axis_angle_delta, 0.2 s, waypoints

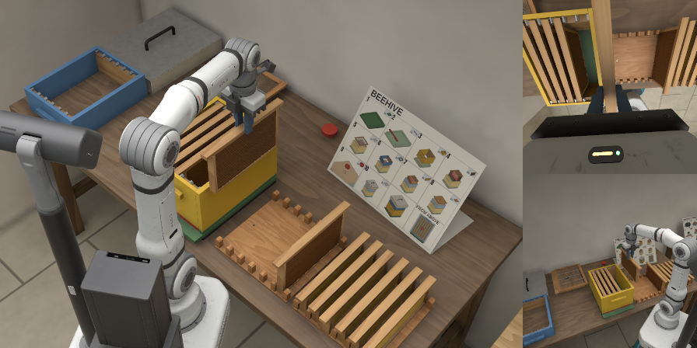R 425 -108 360, 0 0 -100, -52 -85 1, 21. Base. Camera -817 -396 1552, 67 13 -73, 19 -98 0

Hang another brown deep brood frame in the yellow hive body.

position: 3.6 4.5 0.8; rotation: 0.76 -0.50 -0.41 0.6; gripper: 0.0
